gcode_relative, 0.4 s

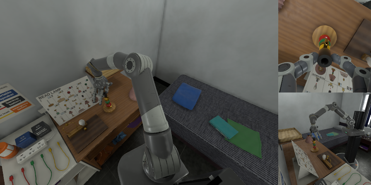R 696 129 984, 0 0 -100, -69 72 0, 25, tips 0 -25 175, 30 109 169, 0 24 177, -30 109 169. Base. Camera 12 123 1649, 62 -29 -73, -43 -90 0

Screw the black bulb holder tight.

G91 G1 X0.4 Y0.4 Z-0.2 A0.2 B-0.3 C-44.1 S10.8
M100 (index) 0.0 -9.2 4.6
M100 (ring) 0.0 -9.1 4.6
